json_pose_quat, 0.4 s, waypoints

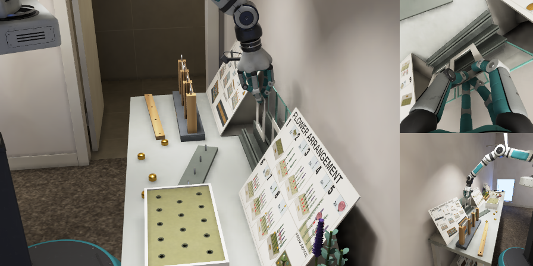R 699 -306 223, 20 -7 -98, 92 -34 21, 1, tips 0 -7 144, 29 -9 147, 6 7 146, -6 8 146, -29 -10 146. Base. Camera -77 -1439 784, 40 80 -45, 89 -46 -2
{"arm": {"position": [0.699, -0.306, 0.223], "rotation": [0.086, 0.817, 0.566, 0.061], "gripper": 0.001, "thumb": [0.000, -0.007, 0.144], "index": [0.029, -0.009, 0.147], "middle": [0.006, 0.007, 0.146], "ring": [-0.006, 0.008, 0.146], "little": [-0.029, -0.010, 0.146]}, "base": [0.000, 0.000, 0.000]}

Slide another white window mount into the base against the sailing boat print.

{"arm": {"position": [0.677, -0.170, 0.272], "rotation": [0.081, 0.818, 0.566, 0.057], "gripper": 0.000, "thumb": [0.000, 0.006, 0.137], "middle": [-0.002, -0.001, 0.140], "ring": [0.001, -0.001, 0.140]}}
